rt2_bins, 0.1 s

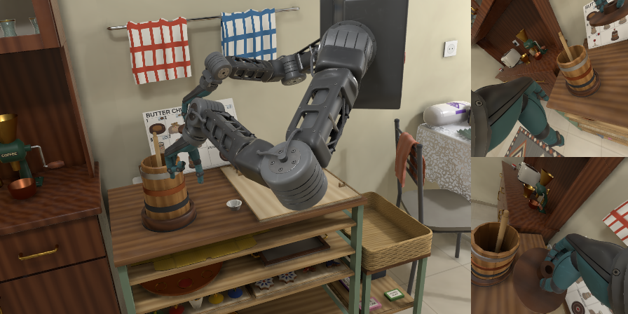R 579 -87 313, -1 0 -100, 100 -10 -1, 32, tips 15 23 124, 24 70 126, 6 70 125, -10 43 56. L 462 259 269, -1 -1 -100, -99 17 1, 55, tips 15 1 125, 15 -94 126, 6 -44 74, -10 -40 66. Base. Camera -45 1188 749, 33 -86 -38, -94 -32 -8

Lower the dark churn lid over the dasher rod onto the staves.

0 141 139 138 128 128 136 208 128 128 128 128 128 128 128 128 128 128 128 128 128 128 128 128 128 128 110 128 128 128 128 128 128 128 128 128 128 128 128 128 128 128
